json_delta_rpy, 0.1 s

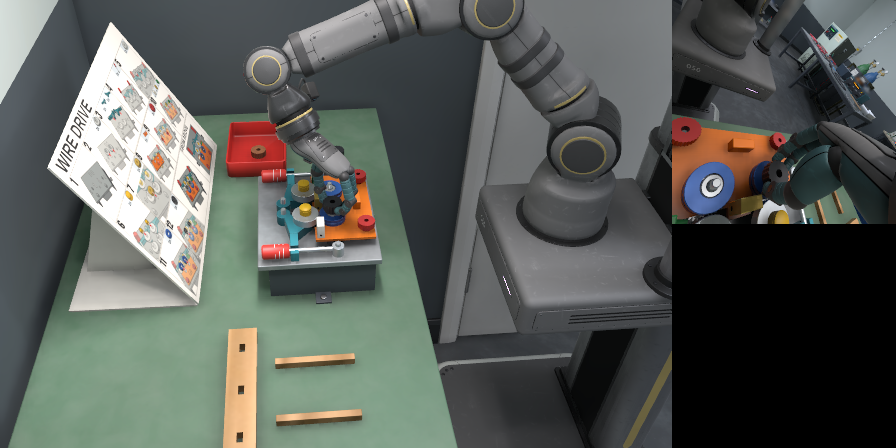R 447 43 941, 0 -1 -100, -72 70 -1, 21, tips 12 22 104, 20 55 105, 5 56 105. Base. Camera 507 832 1583, -6 -75 -66, -100 8 0

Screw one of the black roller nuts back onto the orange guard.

{"arm": {"position": {"x": -0.3, "y": 0.6, "z": 0.0}, "rotation": {"roll": -0.1, "pitch": 0.0, "yaw": -12.0}, "grip": 0.08, "thumb": {"thumb_x": 0.0, "thumb_y": -2.6, "thumb_z": 1.1}, "middle": {"middle_x": 0.0, "middle_y": 1.5, "middle_z": 0.4}}}
